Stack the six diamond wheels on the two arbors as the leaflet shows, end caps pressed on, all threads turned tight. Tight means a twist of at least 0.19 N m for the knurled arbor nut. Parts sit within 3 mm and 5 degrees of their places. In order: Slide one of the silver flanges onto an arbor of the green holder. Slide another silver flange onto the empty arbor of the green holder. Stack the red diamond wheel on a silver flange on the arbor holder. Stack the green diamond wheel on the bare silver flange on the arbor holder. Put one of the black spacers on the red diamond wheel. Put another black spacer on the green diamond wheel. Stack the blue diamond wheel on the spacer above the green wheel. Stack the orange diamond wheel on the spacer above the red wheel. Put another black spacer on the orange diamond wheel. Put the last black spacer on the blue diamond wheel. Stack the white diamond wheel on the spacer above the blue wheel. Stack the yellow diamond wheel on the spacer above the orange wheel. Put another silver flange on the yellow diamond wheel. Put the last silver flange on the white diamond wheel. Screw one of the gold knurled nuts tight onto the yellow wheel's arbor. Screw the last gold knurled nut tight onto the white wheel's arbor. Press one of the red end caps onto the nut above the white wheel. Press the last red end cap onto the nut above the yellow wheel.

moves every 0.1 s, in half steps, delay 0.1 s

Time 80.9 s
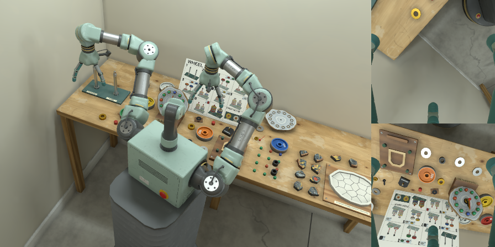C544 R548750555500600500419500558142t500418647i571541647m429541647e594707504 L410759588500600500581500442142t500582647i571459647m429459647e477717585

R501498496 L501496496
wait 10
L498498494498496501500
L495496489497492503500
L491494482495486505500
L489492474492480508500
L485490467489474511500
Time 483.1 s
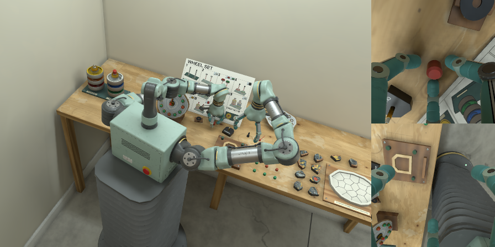C544 R600771529499600500434500425110t500437647i554531647m446531647e617731463 L574845613499600500436500577038t500527647i523487646m477487647e505777601

Lt500487500i490506500m510506500
Lt500488500i490506500m510506500
Lt500494500m505503500
Lt500498499i499500499m502501499
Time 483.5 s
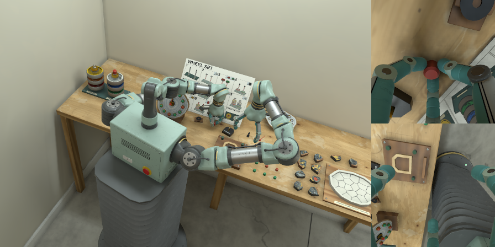C544 R600771529499600500434500425110t500437647i554531647m446531647e617731463 L574845613499600500436500577018t500515648i516491647m485491647e505777601

Lt500495497i495503497m506504497
Lt500492496i491505495m510506494
Lt500490495i488507494m512507493
Lt500491496
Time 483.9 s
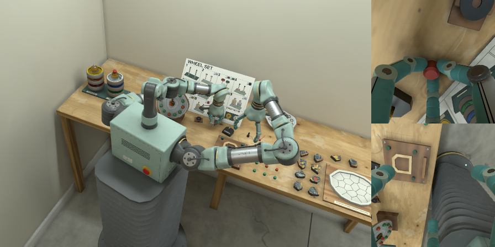C544 R600771529499600500434500425110t500437647i554531647m446531647e617731463 L574845613499600500436500577016t500514647i515491646m486491647e505777601

hold
hold
L496482499i489506495
L496466499
L498442498
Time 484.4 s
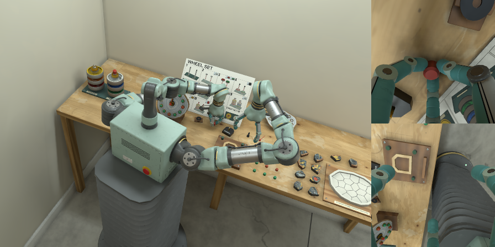C544 R600771529499600500434500425110t500437647i554531647m446531647e617731463 L574844613499600500436500577016t500514647i515492646m486492646e505776601

L497422496
L495396497500498500500
L494376499500496500500
L487362505500494500500
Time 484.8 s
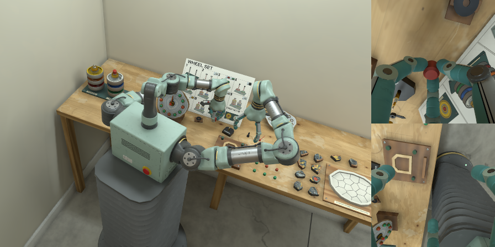C544 R600771529499600500434500425110t500437647i554531647m446531647e617731463 L574831613499600500435499576016t500514647i515492646m486492646e504766602

L475358509500494500500
L455364519500492500500
L434376529500492500500
L411396542500488500500e425444543
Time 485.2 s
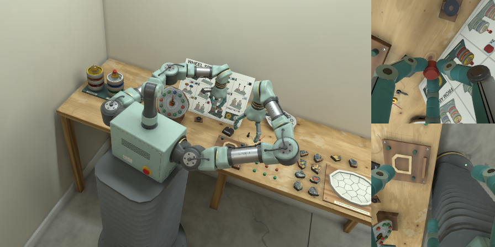C544 R601771529499600500434500425110t500437647i554531647m446531647e617731463 L571811614499600500433499574016t500514647i515492646m486492646e501755603

L394420552500488500500
L379444559500486500500
L372464562498486500500
L368476565498486500500
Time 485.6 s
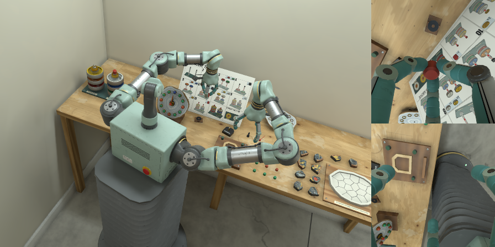C544 R600771529499600500434500425110t500437647i554531647m446531647e617731463 L556797622500600501428499570016t500514647i515492646m486492646e486746612

L368484565498486500500
L368486565500488500500
L368488565500488500500
L366486565500488500500
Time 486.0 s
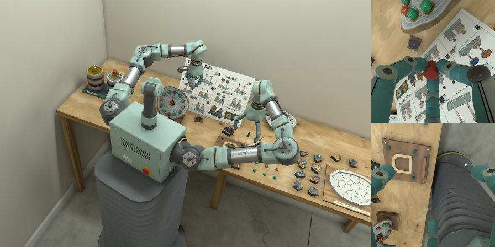C544 R600771529499600500434500425110t500437647i554531647m446531647e617731463 L535794633500600500423500564016t500514647i515492646m486492646e466745620

L366486565500486502500
L366486565500486502500
L368488565500486502500
L369488567500486500500i489505494
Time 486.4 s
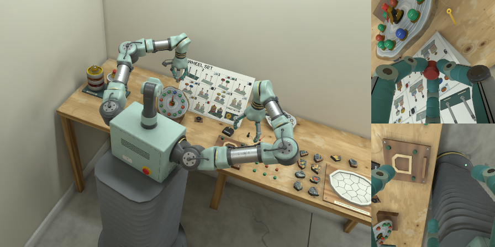C544 R600771529499600500434500425110t500437647i554531647m446531647e617731463 L514792644500600500419500558016t500514647i515492646m486492646e447744623

L369486567500486500500
L366488565500486500500
L368486565500486500500
L368488565500488500500
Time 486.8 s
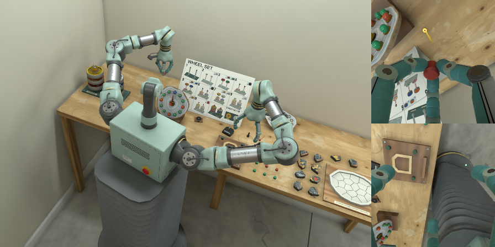C544 R600771529499600500434500425110t500437647i554531647m446531647e617731463 L493790655500600500414500552016t500514647i515491646m486492646e431743622

L368486565500488500500
L368486565500488502500
L368486565500486502500
L370486565500486502500
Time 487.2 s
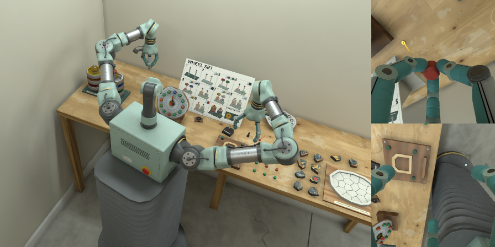C544 R600771529499600500434500425110t500437647i554531647m446531647e617731463 L469788668500600500410500545016t500514647i515491646m486492646e418742619

L370486565500486500500
L367486561502486500500
L364488556502486500500
L362488546502486502500
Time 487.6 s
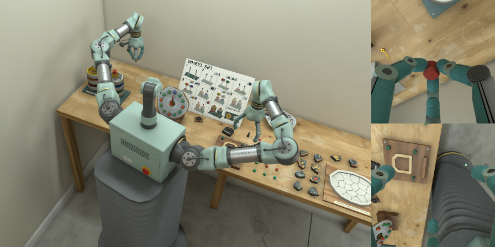C544 R600771529499600500434500425110t500437647i554531647m446531647e617731463 L450787677500600499408500538016t500514647i515491646m486492646e415742618

L360488534500486502500
L359490518500486502500
L356490502500486502500
L357494479502486502500
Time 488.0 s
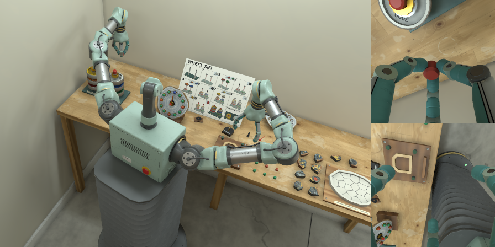C544 R600771529499600500434500425110t500437647i554531647m446531647e617731463 L428785684500600499405500531016t500514647i515491646m486492646e413741617

L360498461500486500500
L372510450500486500500
L386520449500488500500
L417530461500490502500
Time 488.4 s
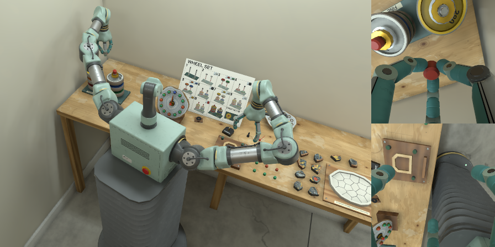C544 R600771529499600500434500425110t500437647i554531647m446531647e617731463 L405785680500600500403500523016t500514647i515491646m486492646e400742612

L446534472
L475528485500496502500
L490520492
hold
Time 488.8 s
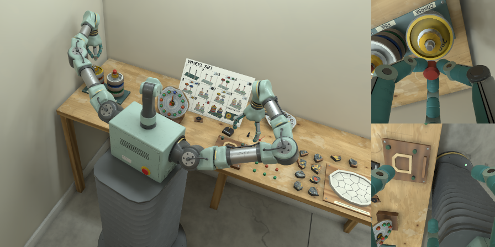C544 R600771529500600500434500425110t500437647i554531647m446531647e617731463 L393791676499600500402499519016t500514647i515491646m486492646e390747607

hold
hold
hold
hold
hold
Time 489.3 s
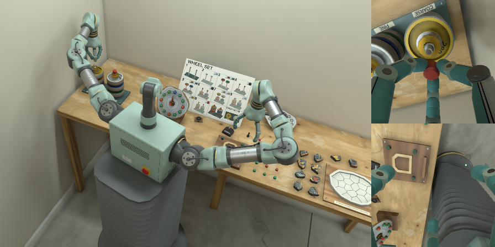C544 R600771529500600500434500425110t500437647i554531647m446531647e617731463 L393792675499600500402499518016t500514647i515491646m486492646e389747606

L503496495
L505496495
hold
hold
hold
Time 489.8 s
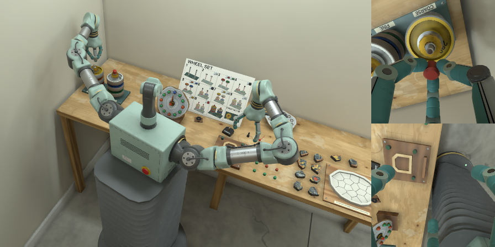C544 R600771529499600500434500425110t500437647i554531647m446531647e617731463 L393792675499600500402499518016t500514647i515491646m486492646e389748606

L495508487
L489518478
L487528476
L490528482
L496526489
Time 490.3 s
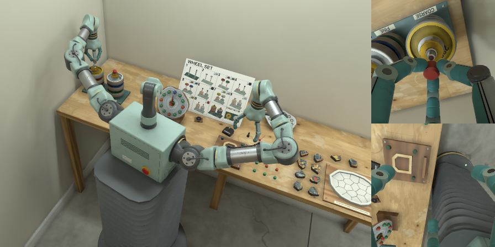C544 R600771529499600500434500425110t500437647i554531647m446531647e617731463 L392795673499600500402499518016t500514647i515491646m486492646e386750604

L498520492
L501512496
hold
hold
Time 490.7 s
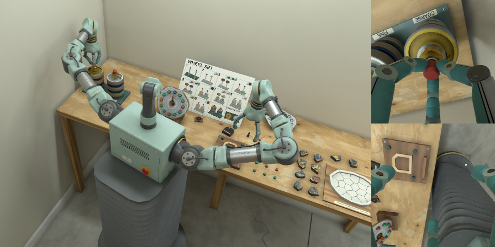C544 R600771529499600500434500425110t500437647i554531647m446531647e617731463 L391799672499600500402499518016t500514647i515491646m486492646e383752603

hold
L501500496t500489494i487507493m515508492
L501506496t500482490i478512487m523513485
L501508496t500478486i473515481m528516479
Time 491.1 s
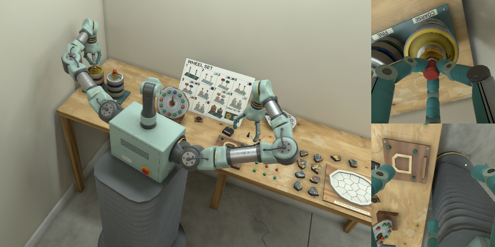C544 R600771529500600500434500425110t500437647i554531647m446531647e617731463 L391800672499600500402499518015t500513646i515491646m486491646e383752603

L501510496
L501510496m528516479
L502510498
L502512498i473513482m528516480
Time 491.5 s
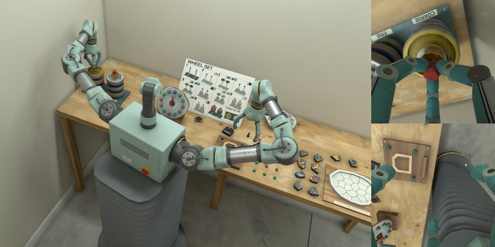C544 R600771529500600500434500425110t500437647i554531647m446531647e617731463 L391801672499600500402499518014t500513646i514493645m486491646e383753603

L500516498
L499520496
L499524496
L499528496i474514482
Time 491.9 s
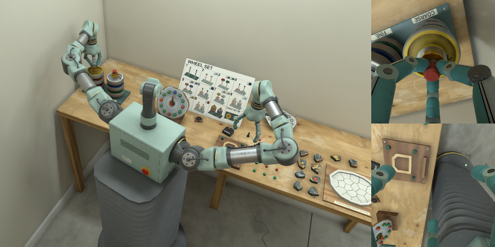C544 R600771529499600500434500425110t500437647i554531647m446531647e617731463 L392802672499600501402499518014t500513645i514494645m486492646e383754603

L500528498
hold
L498528498
hold
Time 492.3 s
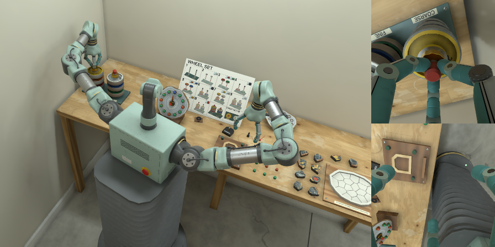C544 R600771528499600500434500425110t500437647i554531647m446531647e617731463 L392802672499600502402499518014t500515646i514495644m487493645e383754603

hold
L496520499
L495512497
L495506497
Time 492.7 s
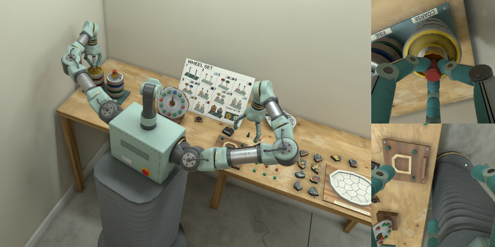C544 R600771529499600500434500425110t500437647i554531647m446531647e617731463 L392802672499600501402499518014t500515646i514496644m487493645e383754603

L497500496498500498500
L497494496
L497490496
hold
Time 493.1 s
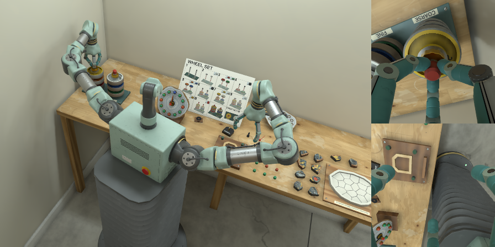C544 R600771529499600500434500425110t500437647i554531647m446531647e617731463 L392802672500600500402500518014t500514646i515496644m487492645e383754603

hold
Li473512482m526517481
hold
hold
L501496496
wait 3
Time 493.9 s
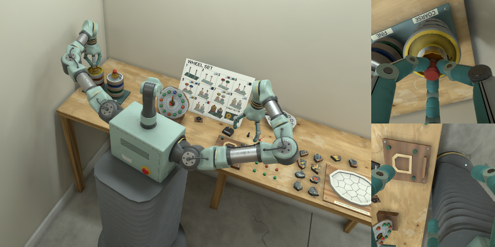C544 R600771529499600500434500425110t500437647i554531647m446531647e617731463 L392802672500600500402500518015t500514646i515495645m486492646e383754602

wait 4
Lt500484492i480509488m520512487
Lt500495498i494503497m506504497
Lt500501500i501500500m499500500
Lt500502499i502499500m498499500
Lt500503499i503498500m498499500
Lt500505500i503498500m497498500
Lt500507501i505495501m494497501
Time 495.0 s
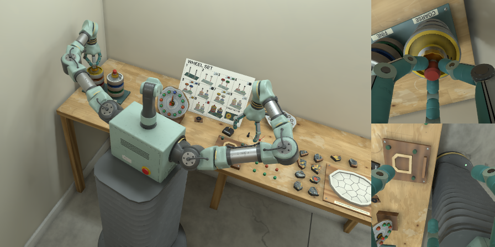C544 R600771529499600500434500425110t500437647i554531647m446531647e617731463 L392802672500600500402500518021t500517645i517493645m484490646e383754602

Lt500506501
hold
Lt500502500i501498501
hold
hold
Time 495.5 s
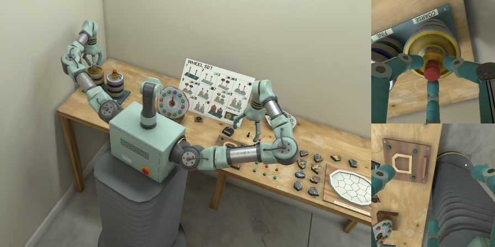C544 R600771529499600500434500425110t500437647i554531647m446531647e617731463 L392802672500600500402500518033t500524646i522488647m478487647e383754602

L502480498i500499500
L503462495t500504500i503497500m497498500
L515448485t500513500i511493500m489494500
L533442469t500518500i515491500m485491500
L552438453i513493500
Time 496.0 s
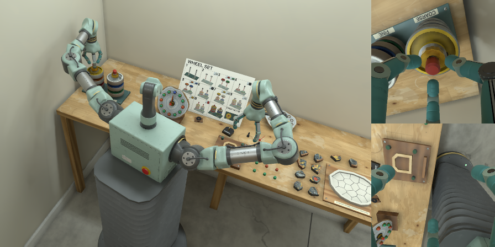C544 R600771529500600500434500425110t500437647i554531647m446531647e617731463 L392798672500600500402500518041t500529647i524486647m475486647e383752603

L568436440
L578432431
L582432429
L576436432
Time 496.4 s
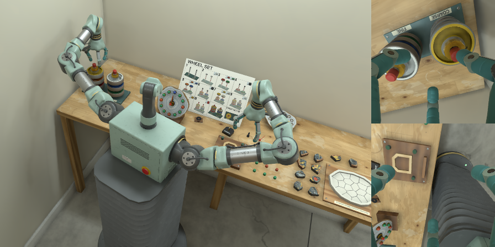C544 R600771529500600500434500425110t500437647i554531647m446531647e617731463 L402788663500600500402500518069t500543646i537479647m463478647e380750599

L568444440
L552456453
L538466466
L522478477
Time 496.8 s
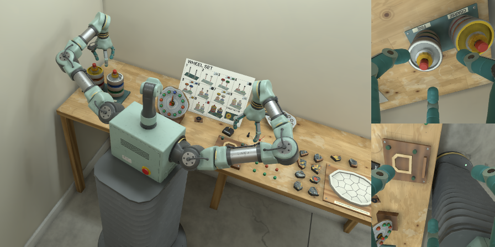C544 R600771529499600500434500425110t500437647i554531647m446531647e617731463 L413779654499600501402499518070t500543646i537479647m463478647e380747598

L513486485
hold
hold
hold
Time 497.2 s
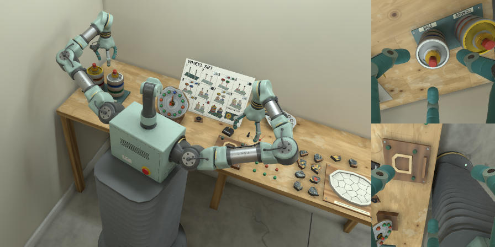C544 R600771529499600500434500425110t500437647i554531647m446531647e617731463 L416776651500600500402500518070t500543646i537479647m463478647e380746598

hold
hold
hold
hold
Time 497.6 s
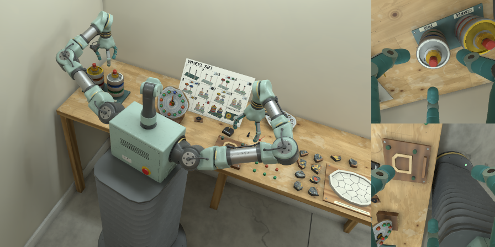C544 R600771529499600500434500425110t500437647i554531647m446531647e617731463 L417776651500600500402500518070t500543646i537479647m463478647e380746598

hold
hold
hold
hold
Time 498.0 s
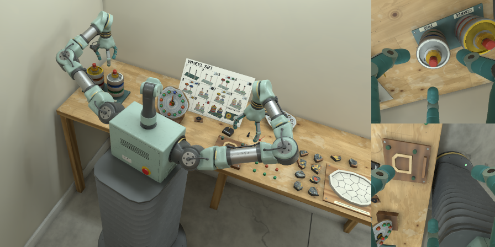C544 R600771529499600500434500425110t500437647i554531647m446531647e617731463 L417776651500600500402500518070t500543646i537479647m463478647e380746598

done
